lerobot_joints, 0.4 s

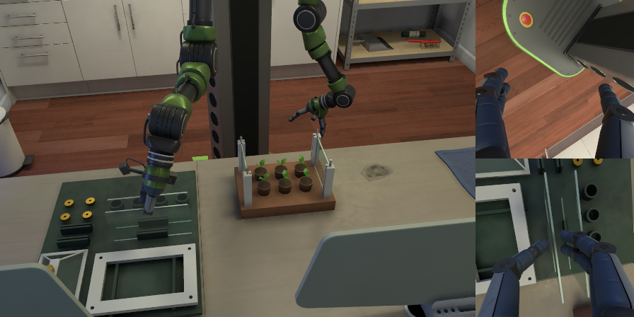R joints 39 18 81 -11 -64 162, 465 -625 880, -28 -25 -93, -87 47 14, 14, tips 0 -16 145, 12 15 146, -12 15 146. L joints 34 -10 45 0 -95 0, 78 217 561, -28 -19 -94, -77 -53 34, 126, tips 0 75 145, 12 -74 147, -12 -74 147. Torso joints 682. Base. Camera 1245 -815 1640, -67 39 -63, 52 85 -3
{"right_j1.pos": 39.2, "right_j2.pos": 18.4, "right_j3.pos": 80.9, "right_j4.pos": -10.6, "right_j5.pos": -63.8, "right_j6.pos": 162.0, "right_grip.pos": 11, "right_thumb_x.pos": 0.0, "right_thumb_y.pos": -16.3, "right_thumb_z.pos": 145.3, "right_index_x.pos": 11.5, "right_index_y.pos": 15.3, "right_index_z.pos": 146.4, "right_middle_x.pos": -11.5, "right_middle_y.pos": 15.2, "right_middle_z.pos": 146.4, "left_j1.pos": 34.2, "left_j2.pos": -10.0, "left_j3.pos": 45.2, "left_j4.pos": 0.4, "left_j5.pos": -95.1, "left_j6.pos": 0.1, "left_grip.pos": 100, "left_thumb_x.pos": 0.0, "left_thumb_y.pos": 75.2, "left_thumb_z.pos": 145.4, "left_index_x.pos": 11.5, "left_index_y.pos": -74.1, "left_index_z.pos": 146.5, "left_middle_x.pos": -11.5, "left_middle_y.pos": -74.1, "left_middle_z.pos": 146.5, "t1.pos": 682.1, "forward.pos": 0.0, "left.pos": 0.0, "turn_left.pos": 0.0}

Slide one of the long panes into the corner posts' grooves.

{"right_j1.pos": 39.4, "right_j2.pos": 18.1, "right_j3.pos": 78.3, "right_j4.pos": -10.4, "right_j5.pos": -60.9, "right_j6.pos": 162.6, "right_grip.pos": 11, "right_thumb_x.pos": 0.0, "right_thumb_y.pos": -16.3, "right_thumb_z.pos": 145.3, "right_index_x.pos": 11.5, "right_index_y.pos": 15.5, "right_index_z.pos": 146.5, "right_middle_x.pos": -11.5, "right_middle_y.pos": 14.9, "right_middle_z.pos": 146.6, "left_j1.pos": 34.2, "left_j2.pos": -10.0, "left_j3.pos": 45.2, "left_j4.pos": 0.4, "left_j5.pos": -95.1, "left_j6.pos": 0.1, "left_grip.pos": 100, "left_thumb_x.pos": 0.0, "left_thumb_y.pos": 75.2, "left_thumb_z.pos": 145.4, "left_index_x.pos": 11.5, "left_index_y.pos": -74.1, "left_index_z.pos": 146.5, "left_middle_x.pos": -11.5, "left_middle_y.pos": -74.1, "left_middle_z.pos": 146.5, "t1.pos": 682.2, "forward.pos": -0.1, "left.pos": -0.2, "turn_left.pos": 0.0}
